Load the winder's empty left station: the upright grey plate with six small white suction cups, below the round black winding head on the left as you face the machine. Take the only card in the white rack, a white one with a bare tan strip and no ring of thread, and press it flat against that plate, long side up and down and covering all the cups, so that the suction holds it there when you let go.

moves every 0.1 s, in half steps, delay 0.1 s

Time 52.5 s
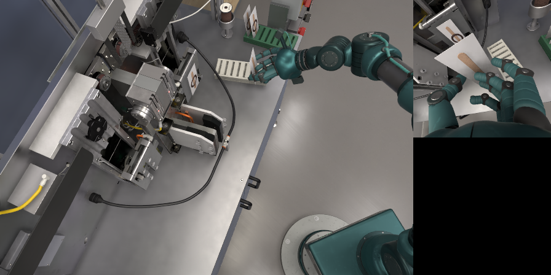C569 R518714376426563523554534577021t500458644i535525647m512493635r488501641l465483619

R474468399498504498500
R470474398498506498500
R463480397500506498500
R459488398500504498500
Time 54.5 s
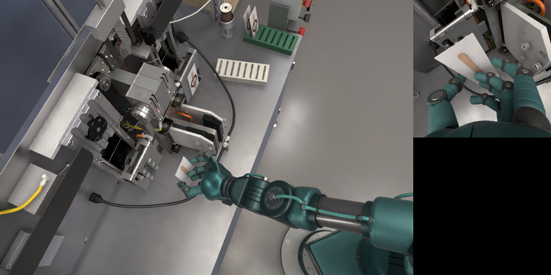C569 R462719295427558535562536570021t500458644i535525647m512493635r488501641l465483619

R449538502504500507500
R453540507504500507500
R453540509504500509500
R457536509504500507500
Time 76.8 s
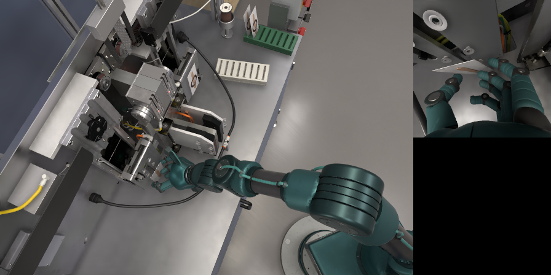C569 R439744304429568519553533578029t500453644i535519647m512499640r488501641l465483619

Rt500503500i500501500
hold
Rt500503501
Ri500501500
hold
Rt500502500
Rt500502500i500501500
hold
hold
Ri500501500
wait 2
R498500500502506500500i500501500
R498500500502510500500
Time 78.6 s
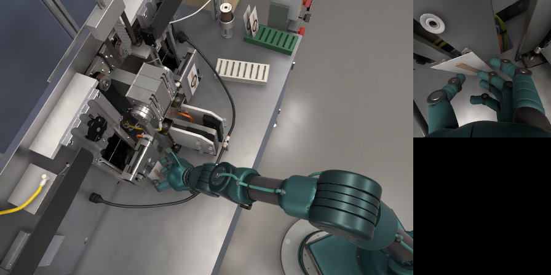C569 R438744304433569528562532572025t500456645i535522647m512499640r488501641l465483619

R501500496499520496500i500501500
R501500496499518496500
R501500496500512498500
Ri500501500
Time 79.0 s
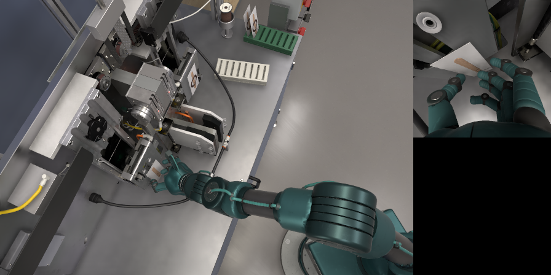C569 R439744303439571536572531562025t500456645i535523647m512499640r488501641l465483619

hold
hold
Ri500499500
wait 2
Ri500499500
Ri500499500
Ri500499500
Ri500499500
Ri500499500
Ri500499500
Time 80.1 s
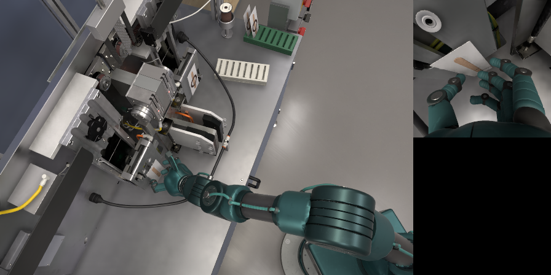C569 R439744303439571536573531562025t500456644i535520647m512499640r488501641l465483619

Ri500499500
Ri500499500
Rt500500499i500499500
Ri500499500
Ri500499500
Ri500499500
Ri500499500
Rt500500501i500499500
Ri500499500
Ri500499500
Rt500501500i500499500
Ri500499500
Rt500502500i500498500
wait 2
R500500500500498500500i500499500
R498500500500496502500
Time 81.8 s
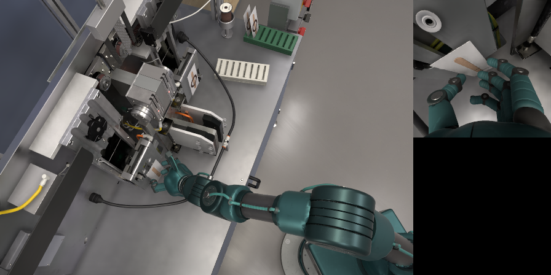C569 R439744303439571536572531562024t500458644i535517647m512499640r488501641l465483619

R498500502503492504500t500499500
R496502503503490505500t500499500
R496502503501490506500t500498500
R499502504501492506500t500499500
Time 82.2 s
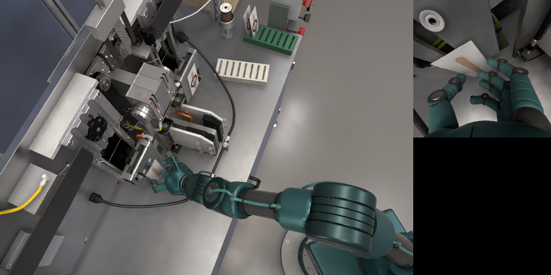C569 R438745303435568533567532567024t500458644i535516647m512499640r488501641l465483619

R499500504503494505500t500499500
hold
R498502500500498502500
hold
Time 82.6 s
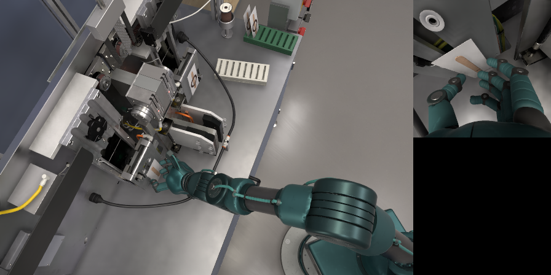C569 R438745303432566532564533569024t500457644i535516647m512499640r488501641l465483619

hold
R500500500
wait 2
R498500500
R498496500
R498494500
R498492500
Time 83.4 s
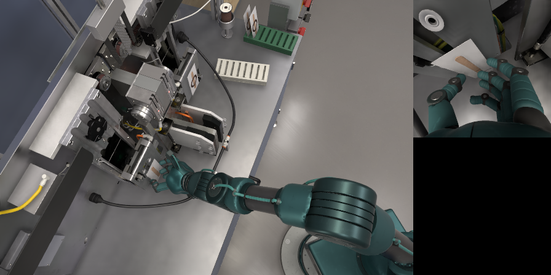C569 R438744303432566532564533569024t500457644i535517647m512499640r488501641l465483619

R498492500
R500492500
R500496500
hold
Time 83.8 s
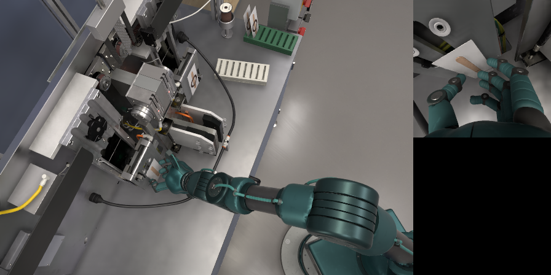C569 R438743303432566532564533569024t500457644i535517647m512499640r488501641l465483619

hold
R498494500
R498490498
R500486498
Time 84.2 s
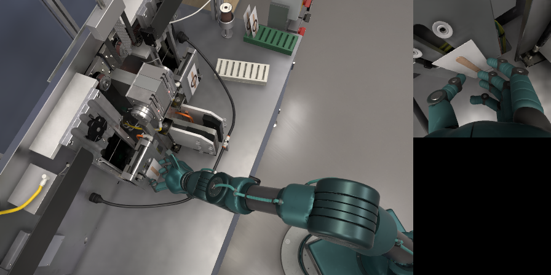C569 R437742303432566532564533569024t500457644i535517647m512499640r488501641l465483619

R500486500
R500486500
R498490500
R498490498i500498500
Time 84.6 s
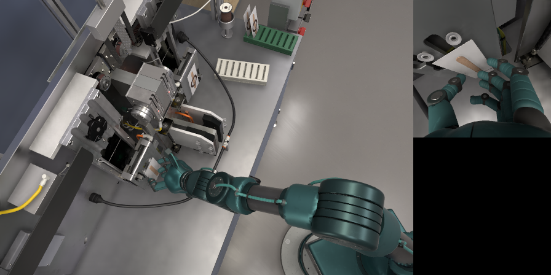C569 R437739303432566532564533569025t500457644i535517647m512499640r488501641l465483619

R500488498
hold
Ri500499500
hold
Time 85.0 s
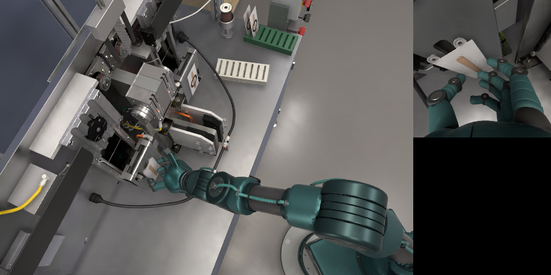C569 R437738303432566532564533569025t500457644i535517647m512499640r488501641l465483619

Ri500501500
hold
R498494500
R498488500i500499500
R500482498
R500482498
R500484498
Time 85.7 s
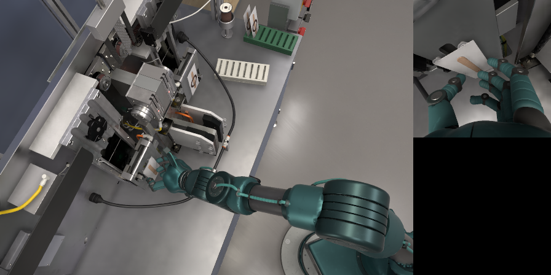C569 R437735303432566532564533569025t500457644i535518648m512499640r488501641l465483619

R498486500
R498488500
R500488500
R500490500i500500499
